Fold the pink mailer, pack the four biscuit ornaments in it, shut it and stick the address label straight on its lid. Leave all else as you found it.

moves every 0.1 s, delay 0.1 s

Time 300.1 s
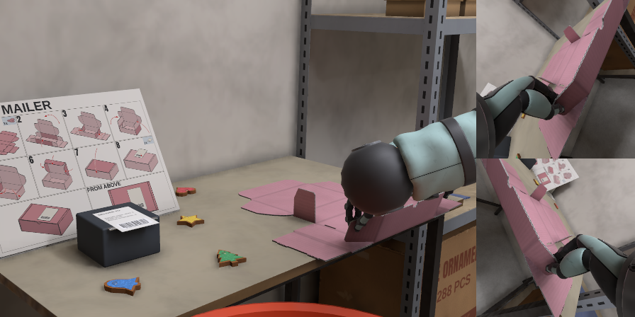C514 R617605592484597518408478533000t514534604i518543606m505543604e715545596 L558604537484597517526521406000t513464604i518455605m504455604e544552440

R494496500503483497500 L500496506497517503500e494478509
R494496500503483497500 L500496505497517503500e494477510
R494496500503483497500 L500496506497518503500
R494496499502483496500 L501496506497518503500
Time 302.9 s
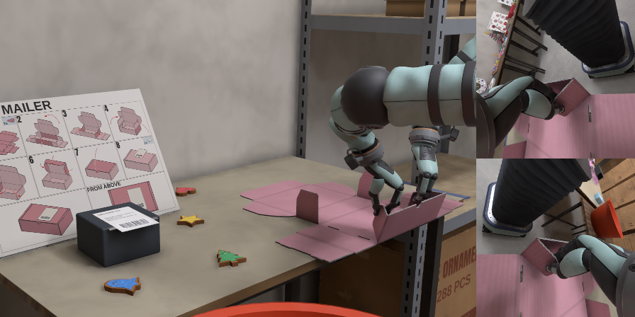C514 R600604578483597518498518402000t514534604i518543606m505544605e653503579 L573603553484597518402483505000t513464603i518455605m504455605e551533481

L505499499499504501500
hold
hold
R500497505499508501500e508506509 L495496501501492499500
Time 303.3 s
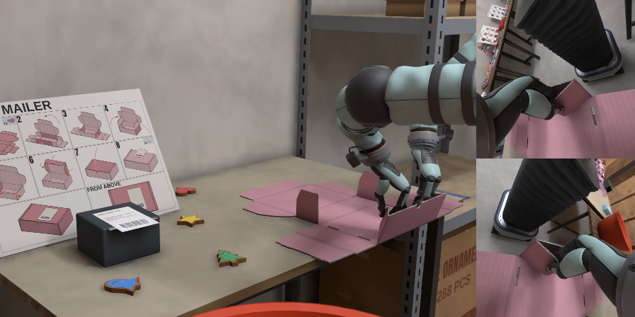C514 R600604576483597518510519402000t513534604i518543606m505544605e651504578 L576604553484597518403481516000t513464603i518455605m504454605e552533484

R499495511497516503500e518509518 L489495502503484497500
R501495512497518504500e523507519 L488495500503482497500
R503496511497518503500e521508517 L489496498503482497500
R504496509497518503500e518505513 L490496497503482497500
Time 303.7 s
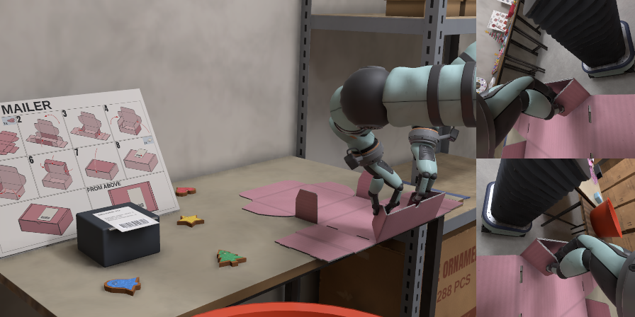C514 R600603580483597518491516402000t513534604i518543606m505544605e658506584 L572603554484597518401484497000t513464603i518455605m504454605e550533479

R503496509497518504500t504530484i497476487m499491495 L491497497503482497500t504472484i498521489m500510495
R504497508497518504500t501511496i499491497m500497499 L491497496503482497500t501490496i499508497m500503498
R506498508497517503500t500499500i500501500m500501500 L491498495503483497500t499500500i500499500m500499500
R506497508497516503500t500499500m501502500 L492497495503484497500t499501500m500498500
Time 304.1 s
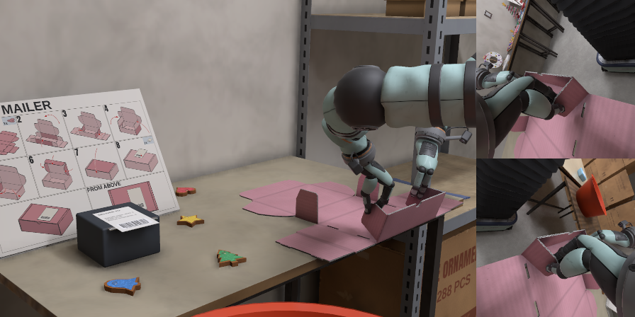C514 R601602584483597518463510408000t513534604i518543606m504544605e666507589 L567602553483597517405489469000t514464604i518454605m504455605e546532472

R506497507498515503500t500502499i500499500m501500500 L494497495503485497500t499499499i500501499m500499500e495495488
R506498505498513502500t500502499i500501500m501500500 L495498494503487497500t500500499i500501499
R505498504498511502500t500500499i500505500m500502500 L495498494502489498500t500502499i500498499m500497500
R505498504498510502500t500493499i500513499m500509500 L495498495502490498500t500510500i500492499m500491500
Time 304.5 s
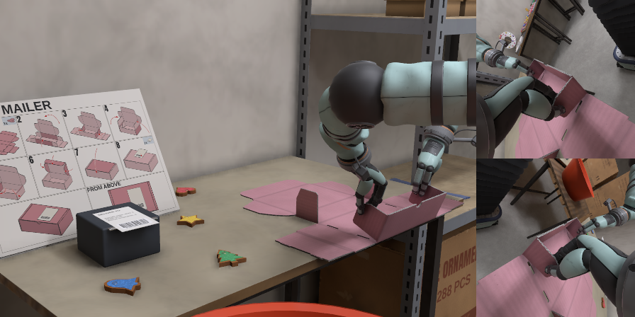C514 R603602587484597518442505418001t513531604i518544606m505545605e673506592 L564602551484597518415495448001t513466604i518452605m504453605e543530466

R506499504498510502500t499498499i500508498m499503500 L496499495502490498500t499507500i500495500m500496500
R506499503499509502500t499494500i500511498m499507500 L497499495501491499500t499509501i500492501m500493501
R506498502499508501500t500497501i500503500 L498498495501492499500i500496501m499496501
R506495501499508501500t500492501i500506501m499509501 L498495494501492499500t500509500i500492500m499491500
